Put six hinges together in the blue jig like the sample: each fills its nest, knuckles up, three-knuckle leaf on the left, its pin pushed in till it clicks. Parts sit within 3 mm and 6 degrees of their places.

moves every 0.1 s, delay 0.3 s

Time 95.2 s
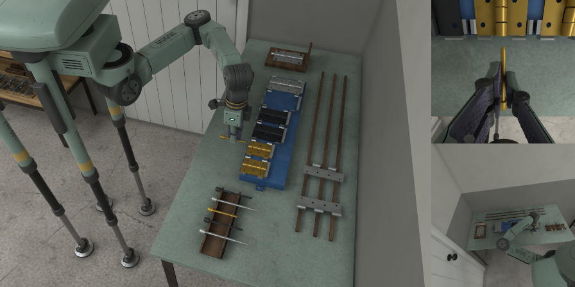C549 R512702434500600499469499405005e483651519

hold
hold
hold
R503499499
R506499498
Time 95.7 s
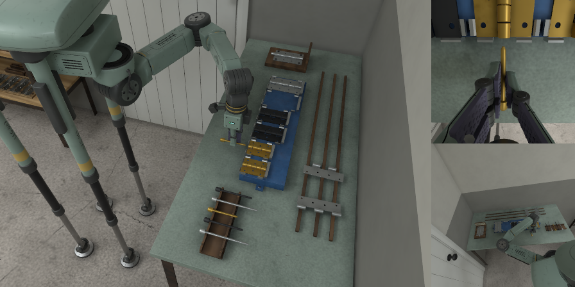C549 R512704434500600500469500405005e483651519

R507500497
R507500497
R509500498
R509500498
R506500498
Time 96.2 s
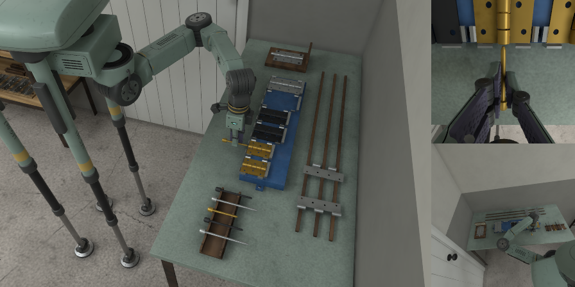C549 R514704433500600500469500405005e484651518

hold
hold
hold
hold
